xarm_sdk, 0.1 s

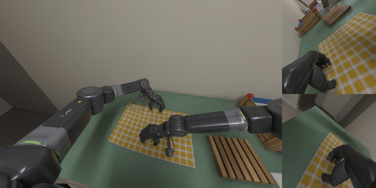R 320 24 59, 0 0 -100, 8 100 0, 43, tips 15 18 124, 21 76 126, 4 76 126, -12 77 121, -28 79 110. L 554 13 57, 0 0 -100, -1 100 0, 44, tips 15 -17 124, 21 -76 125, 4 -77 125, -12 -77 122, -28 -78 109. Base. Head 12 42. Camera 74 18 631, 73 16 -67, 21 -98 0
right.set_servo_cartesian([319.9, 24.3, 58.7, -179.9, 0.1, 175.4])
right.set_gripper_position(383)
right.move_thumb(15.2, 17.5, 124.2)
right.move_index(20.8, 75.7, 125.8)
right.move_middle(3.9, 75.9, 125.6)
right.move_ring(-12.1, 76.5, 121.4)
right.move_little(-27.8, 78.6, 109.6)
left.set_servo_cartesian([554.3, 13.4, 57.1, 180.0, -0.3, -179.6])
left.set_gripper_position(394)
left.move_thumb(14.5, -17.1, 124.1)
left.move_index(21.1, -76.4, 125.5)
left.move_middle(3.6, -76.7, 125.1)
left.move_ring(-12.2, -77.0, 121.9)
left.move_little(-27.7, -78.4, 109.5)
base.move(0.0, 0.0, 0.0)
head.move(12.1, 42.0)

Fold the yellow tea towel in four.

right.set_servo_cartesian([321.2, 23.4, 29.2, -180.0, 0.1, 175.5])
right.move_thumb(15.3, 17.3, 124.2)
right.move_index(20.8, 75.8, 125.8)
right.move_middle(3.9, 76.0, 125.5)
right.move_ring(-12.1, 76.7, 121.4)
right.move_little(-27.7, 78.1, 109.6)
left.set_servo_cartesian([556.1, 11.1, 28.5, 180.0, -0.1, -179.9])
left.set_gripper_position(397)
left.move_thumb(14.7, -16.9, 124.1)
left.move_index(21.0, -76.7, 125.4)
left.move_middle(3.6, -76.7, 125.0)
left.move_ring(-12.2, -77.2, 121.9)
left.move_little(-27.7, -78.6, 109.5)
base.move(-0.1, 0.0, 0.0)
